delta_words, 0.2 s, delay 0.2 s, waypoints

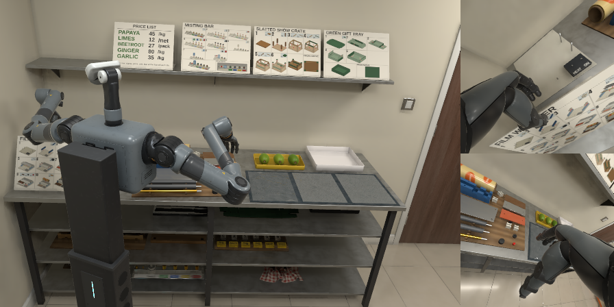R 22 784 1613, 0 100 0, 35 0 94, 96, tips 17 -13 122, 29 106 123, 6 107 125, -18 107 121. L -939 837 1913, 2 94 -35, 5 -35 -94, 41, tips 17 -18 123, 26 -75 125, 6 -75 125, -15 -75 121. Base. Camera 1131, 2 43 90, 100 -6 0

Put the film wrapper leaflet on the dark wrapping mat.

R right 1 down 1 near 1 ccw 1t500500500r500500500 L down 5 near 2 tipaway 0 open 1t500500500i500500500m500500500r500500500 B500500500
